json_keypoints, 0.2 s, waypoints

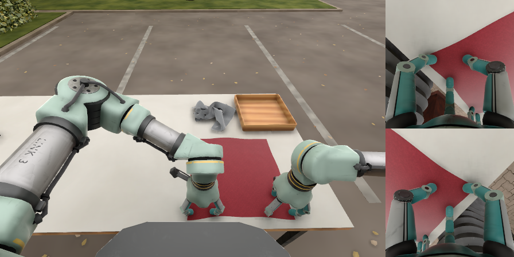R 333 -267 835, 1 0 -100, -100 -1 -1, 59, tips 0 -38 146, 32 19 146, -33 19 146. L 334 -27 835, 0 0 -100, 100 1 0, 59, tips 0 37 147, 32 -19 146, -33 -19 147. Base. Head 0 45. Camera 107 -2 1397, 71 0 -71, 0 -100 0
{"right": {"points": [332.2, -266.4, 955.4, 372.4, -266.1, 835.6, 293.1, -266.9, 835.2], "thumb": [0.0, -37.8, 146.5], "index": [32.2, 18.9, 146.1], "middle": [-32.9, 18.6, 146.2]}, "left": {"points": [334.3, -27.1, 955.4, 373.5, -27.0, 835.4, 294.7, -27.8, 835.5], "thumb": [0.0, 37.3, 146.6], "index": [32.2, -18.9, 146.5], "middle": [-32.6, -18.5, 146.5]}, "base": [0.0, 0.0, 0.000], "head": [0.002, 0.784]}

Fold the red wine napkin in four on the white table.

{"right": {"points": [332.0, -266.3, 952.0, 372.3, -266.0, 832.2, 292.9, -266.8, 831.8], "thumb": [0.0, -37.9, 146.5], "index": [32.3, 19.0, 146.0], "middle": [-33.0, 18.6, 146.1]}, "left": {"points": [334.3, -27.0, 953.2, 373.6, -26.8, 833.1, 294.6, -27.6, 833.2], "thumb": [0.0, 37.2, 146.7], "index": [32.5, -19.0, 146.5], "middle": [-32.9, -18.5, 146.6]}, "base": [0.0, -0.1, 0.000], "head": [0.003, 0.784]}
